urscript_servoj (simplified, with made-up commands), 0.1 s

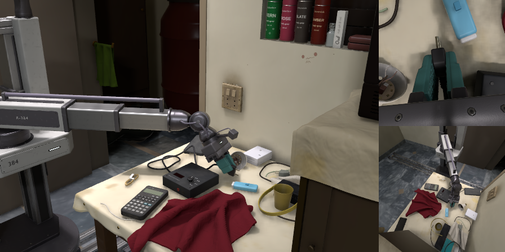R joints -35 161 151 -17 -56 28, 745 428 704, 60 13 -79, 21 -98 0, 14. Torso joints 380. Camera 1408 -479 1306, -63 68 -37, 73 68 0
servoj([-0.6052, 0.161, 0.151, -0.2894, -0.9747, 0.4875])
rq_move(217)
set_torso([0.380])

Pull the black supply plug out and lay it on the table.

servoj([-0.6066, 0.160, 0.150, -0.2979, -0.9625, 0.4934])
rq_move(255)
set_torso([0.364])
